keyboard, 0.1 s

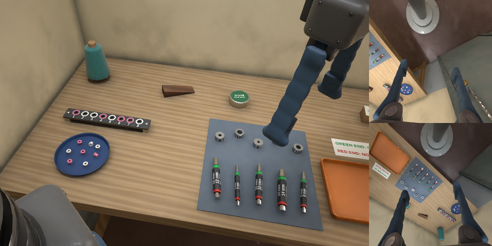R 176 258 284, 0 100 0, -74 0 -67, 124. L -84 286 32, 0 100 0, -74 0 -67, 124. Camera 576, 3 72 70, 100 -4 0

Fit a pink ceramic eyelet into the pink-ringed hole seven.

R> a8 f3 w3 x40
